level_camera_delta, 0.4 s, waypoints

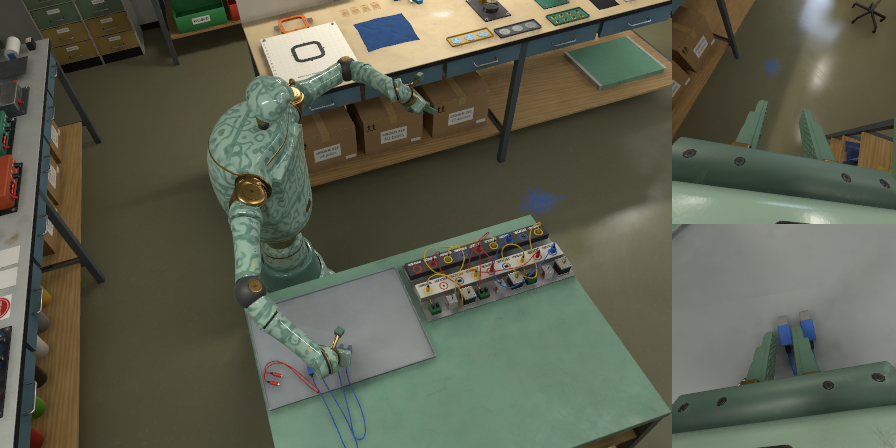R -141 1607 811, 13 81 58, 98 0 -22, 21. L 237 1379 1703, 64 69 32, 43 2 -90, 40. Base. Camera 1640, -7 77 64, 100 9 0

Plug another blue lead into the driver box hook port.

R500516499501499500500 L500500500 B500500500
